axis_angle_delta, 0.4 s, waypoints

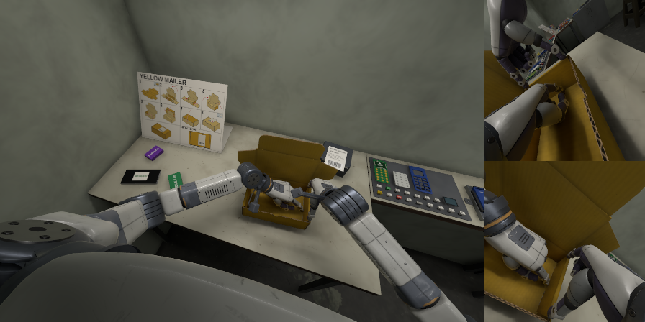R 464 -108 945, -1 5 -100, 100 7 0, 74, tips 13 -14 121, 15 107 123, 7 44 74, -10 40 66, -22 39 59. L 460 -35 858, 4 -19 -98, -20 96 -20, 0, tips 32 -78 94, 29 -112 121, 5 -40 64, -10 -38 59, -22 -37 54. Head 18 52. Camera 117 24 1533, 59 19 -79, 31 -95 0

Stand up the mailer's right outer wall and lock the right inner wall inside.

right position: -0.1 0.3 -1.0; rotation: 0.82 0.24 0.52 0.2; gripper: 5.9; thumb: 0.7 0.5 0.2; index: 0.3 -0.9 0.3; middle: 0.0 0.0 0.0; ring: 0.0 0.0 0.0; little: 0.1 0.0 0.0
left position: 0.3 -0.5 0.8; rotation: -1.00 0.07 0.06 0.5; gripper: 0.0; thumb: 0.0 0.0 0.0; index: 0.2 -1.6 -1.0; middle: 0.0 0.0 0.0; ring: 0.0 0.0 0.0; little: 0.0 0.0 0.0
